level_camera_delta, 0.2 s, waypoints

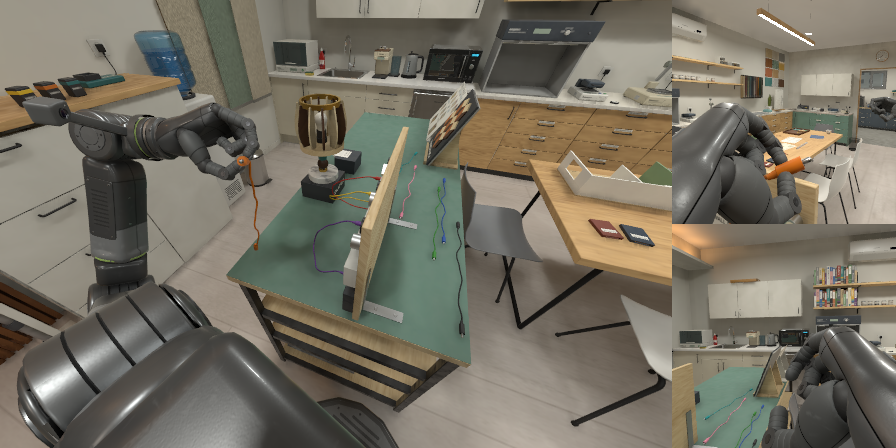R 496 156 51, -43 48 76, 44 -62 65, 15, tips 17 25 107, 17 68 108, 6 43 75, -10 40 66, -22 39 60. L -123 160 293, 76 49 -42, -65 61 -45, 1, tips 18 -35 106, 19 -56 108, 7 -45 62, -10 -43 56, -22 -42 51. Base. Head 35 44. Camera 609, 0 69 73, 100 0 0

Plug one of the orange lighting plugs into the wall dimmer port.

R498500506500500500499t500500500i500500500m500500501r500500500l500500499 L498502506500500500499t501489494i503512492m500500500r500500499l500500500 B500501500 E500500
